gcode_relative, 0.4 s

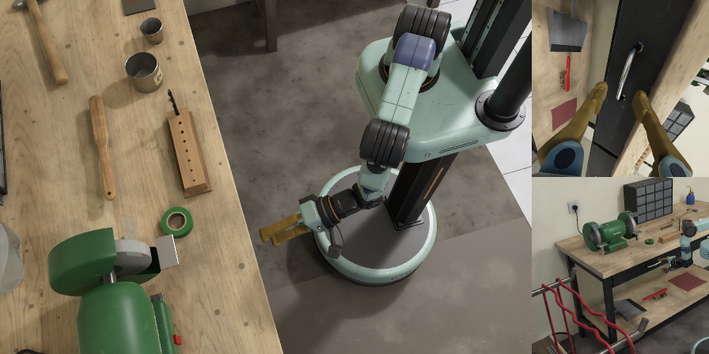R 398 176 74, 91 0 -40, 40 0 91, 41. Camera 461 531 1117, -8 -43 -90, -96 27 -5

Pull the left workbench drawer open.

G91 G1 X24.0 Y6.2 Z-7.2 A-1.0 B0.0 C-2.5 S40.6
